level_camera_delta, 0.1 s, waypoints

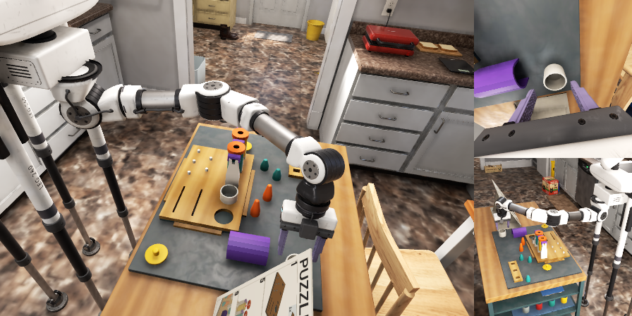R 180 582 352, -6 96 -26, 98 1 -18, 67. Base. Camera 672, 4 66 75, 100 -7 0

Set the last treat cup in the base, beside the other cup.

R505510495498500499500 B500500500
